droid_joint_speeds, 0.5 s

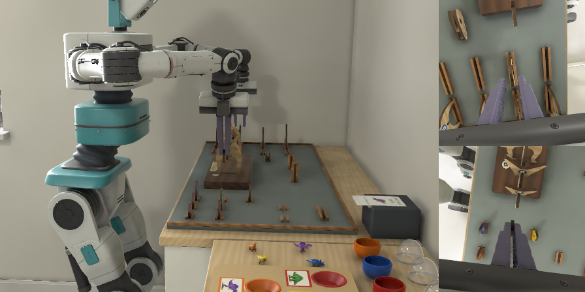R joints 94 57 -92 110 -77 79 -42, 428 -199 153, -2 26 -97, 100 7 0, 5. L joints 106 77 -109 106 -87 86 -57, 409 412 127, 0 0 -100, -100 -7 0, 24. Torso joints 360. Base. Camera 612 -1636 466, -13 97 -20, 99 14 1

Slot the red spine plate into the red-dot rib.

[0.25, -0.50, 0.11, -0.07, 0.17, 0.11, 0.48, 1.00, 0.00, 0.00, 0.00, 0.00, 0.00, 0.00, 0.00, 0.82, 0.001, 0.000, 0.000, 0.000]
